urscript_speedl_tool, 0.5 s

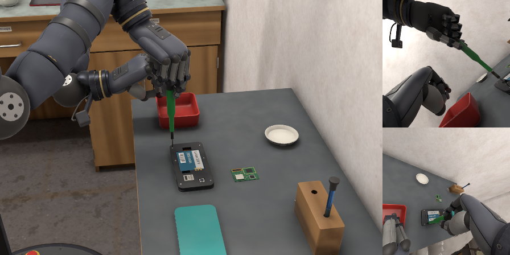R -42 466 823, -1 100 -10, 90 -3 -44, 3, tips 16 35 124, 16 59 125, 6 45 63, -10 43 56, -22 42 50. L -40 527 937, 85 49 19, -51 86 6, 0, tips 21 -44 80, 18 -48 125, 6 -43 74, -10 -40 67, -22 -39 60. Base. Camera 1489, 0 56 83, 100 1 0

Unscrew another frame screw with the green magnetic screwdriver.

speedl(in_tool([0.000, -0.002, 0.006, 0.00, 0.00, 0.00]), a=5) # right
rq_move(255) # right
set_thumb([0.000, 0.000, 0.000]) # right
set_index([0.000, 0.000, 0.000]) # right
set_middle([0.000, 0.000, 0.000]) # right
set_ring([0.000, 0.000, 0.000]) # right
set_little([0.000, 0.000, 0.000]) # right
speedl(in_tool([0.000, 0.000, 0.000, 0.00, 0.00, 0.00]), a=5) # left
rq_move(255) # left
set_thumb([0.000, 0.000, 0.000]) # left
set_index([0.000, 0.000, 0.000]) # left
set_middle([0.000, 0.000, 0.000]) # left
set_ring([0.000, 0.000, 0.000]) # left
set_little([0.000, 0.000, 0.000]) # left
set_base([0.000, 0.000, 0.000])
